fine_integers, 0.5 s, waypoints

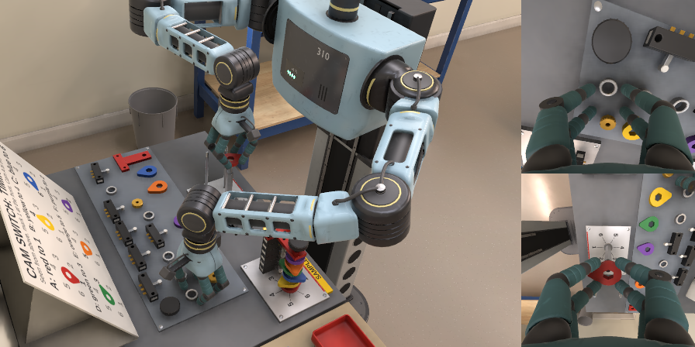R 316 -4 162, 0 0 -100, 100 -8 0, 18, tips 19 -17 130, 19 17 130, -19 18 130, -19 -18 130. L 501 163 20, 0 0 -100, 17 -99 0, 33, tips 19 24 131, 19 -24 131, -19 -25 131, -19 25 131. Camera 853 699 887, -50 -56 -65, -79 60 9
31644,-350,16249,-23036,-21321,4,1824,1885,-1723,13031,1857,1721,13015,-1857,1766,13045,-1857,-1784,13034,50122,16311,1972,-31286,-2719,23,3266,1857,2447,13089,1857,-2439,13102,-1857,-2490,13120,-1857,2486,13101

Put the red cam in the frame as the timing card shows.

31540,-386,13557,-22837,-21528,16,324,1869,-1485,12954,1857,1319,12877,-1857,1271,12885,-1857,-1298,12871,50097,16274,1607,-31314,-2731,11,3440,1856,2403,13134,1857,-2639,13102,-1857,-2535,13184,-1857,2434,13151
